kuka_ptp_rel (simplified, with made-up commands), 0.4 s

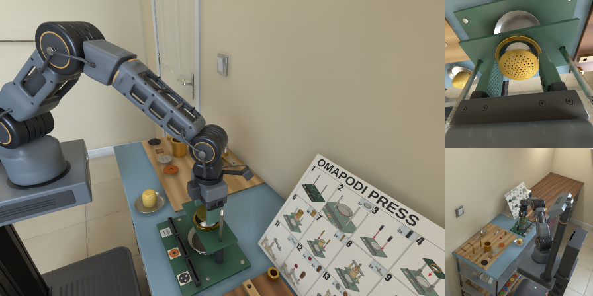R joints 44 43 83 0 54 -44, 446 -368 129, 0 0 -100, 0 -100 0, 59. Torso joints 539. Base. Camera 251 -761 557, 44 75 -49, 88 -48 5

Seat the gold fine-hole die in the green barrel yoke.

PTP_REL {A1 0.04, A2 0.47, A3 -0.09, A4 0.00, A5 -0.36, A6 -0.04}
GRIP(50.1)
